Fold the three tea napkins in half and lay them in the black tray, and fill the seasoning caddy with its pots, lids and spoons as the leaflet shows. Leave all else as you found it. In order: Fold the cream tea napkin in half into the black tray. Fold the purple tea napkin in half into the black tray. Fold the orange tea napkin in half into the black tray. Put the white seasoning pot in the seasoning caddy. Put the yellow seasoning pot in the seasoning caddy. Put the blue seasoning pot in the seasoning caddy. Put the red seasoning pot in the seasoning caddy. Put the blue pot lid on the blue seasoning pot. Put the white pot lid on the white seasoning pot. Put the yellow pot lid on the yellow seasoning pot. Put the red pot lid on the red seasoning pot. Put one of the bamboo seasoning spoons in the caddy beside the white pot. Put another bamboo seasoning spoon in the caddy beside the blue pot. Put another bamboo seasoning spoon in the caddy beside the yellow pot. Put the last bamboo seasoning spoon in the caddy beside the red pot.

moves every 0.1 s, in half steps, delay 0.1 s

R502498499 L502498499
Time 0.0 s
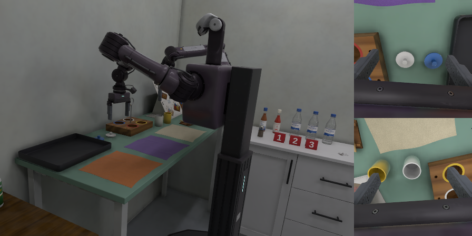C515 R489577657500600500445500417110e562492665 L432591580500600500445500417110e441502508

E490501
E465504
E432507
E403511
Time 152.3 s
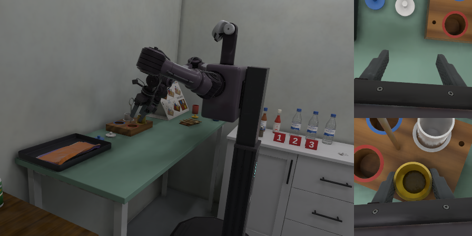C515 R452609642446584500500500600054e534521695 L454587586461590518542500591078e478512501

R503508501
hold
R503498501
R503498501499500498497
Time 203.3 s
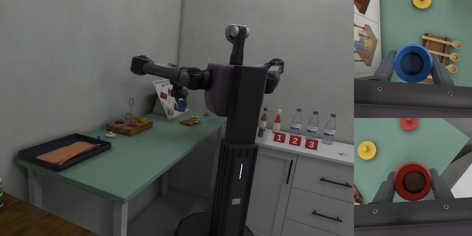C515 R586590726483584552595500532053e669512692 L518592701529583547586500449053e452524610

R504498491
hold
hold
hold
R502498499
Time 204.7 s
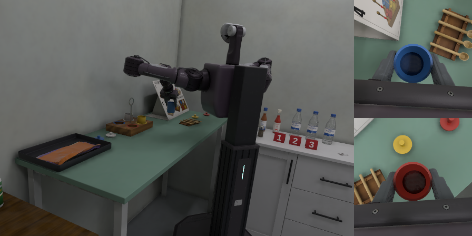C515 R561590717474584548588500548053e650512699 L497592682520583551593500464053e448524585

B487517571
B487518575
B486518578
B486519579
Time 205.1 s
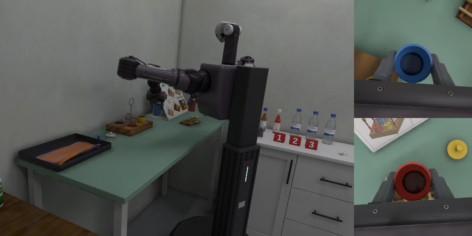C515 R529590701464584541575500566053e622512703 L475592653508583555599500486053e449524549

B486519578
B487518576
B487517573
B488516568
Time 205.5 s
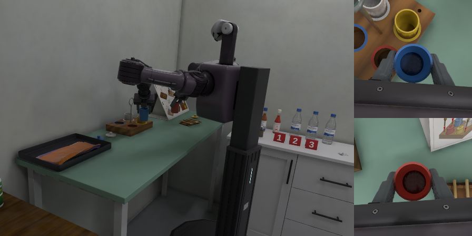C515 R503590680457584533560500580053e590512700 L460592622497583555600500507053e458524510

B489515562
B490513555
B492511548
B493509539
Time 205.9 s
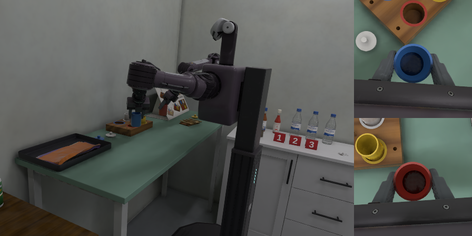C515 R483590653451584523542500591053e565512693 L453592588485583553596500527053e473524480

R504500503498500501500 B495507529
B497505518
B499502508
hold
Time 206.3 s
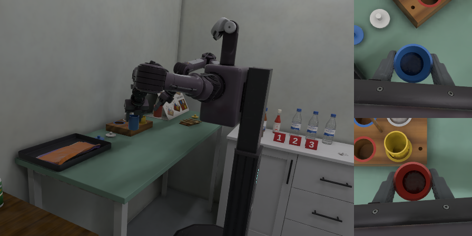C515 R477590643449584519534500594053e554512688 L452592575481583552594500535053e482524467

hold
hold
hold
hold
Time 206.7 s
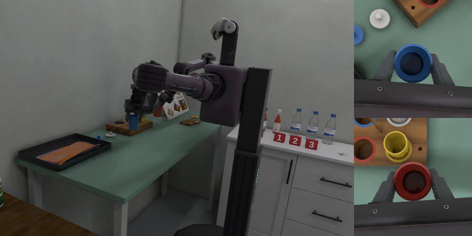C515 R477590643449584518534500594053e554512688 L452592575481583552594500535053e482524467

hold
hold
hold
L500498504
L497498508500502500500
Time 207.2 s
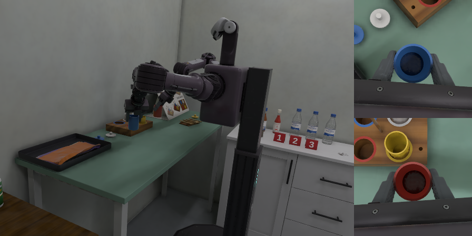C515 R477590643449584518534500594053e554512688 L452592575481583552594500535053e482524467

L493500512500504500500
L488500517500504500500
L483500521500504500500
L481500525500506500500
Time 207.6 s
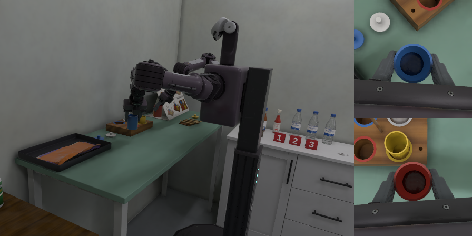C515 R477590643449584518534500594053e554512688 L450592578482584552594499533053e480523470

L479502530501506502500
L477502535501506502500
L476502538498508501500
L476500538498508501500
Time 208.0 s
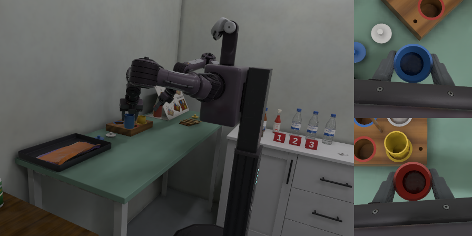C515 R477590643449584518534500594053e554512688 L444593584484583553596500529053e475521476

L477502540500508500500
L477502541500510500500
L477500541501508502500e478488548
L477500541501508502500
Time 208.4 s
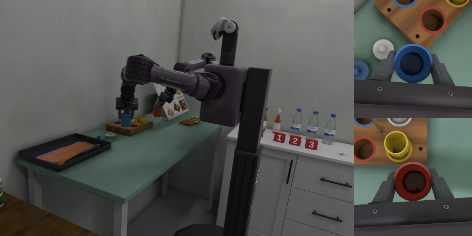C515 R477590643449584518534500594053e554512688 L439594593488584553598500522053e469519486

L477500541500508500500
L479502541500508500500
L481502540500508500500
L482500542500508500500
